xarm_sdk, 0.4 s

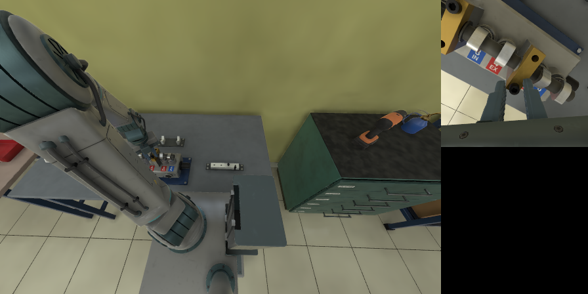R 250 -278 191, 0 0 -100, -79 -61 0, 22. Base. Head -89 54. Camera -75 77 766, 1 -58 -81, -100 -2 0
arm.set_servo_cartesian([250.2, -278.2, 190.8, 179.9, 0.1, -52.5])
arm.set_gripper_position(167)
base.move(0.0, 0.0, 0.0)
head.move(-88.7, 54.3)

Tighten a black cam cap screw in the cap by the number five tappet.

arm.set_servo_cartesian([250.4, -278.2, 191.1, 179.9, 0.1, -21.6])
base.move(0.1, 0.0, 0.0)
head.move(-88.6, 54.3)
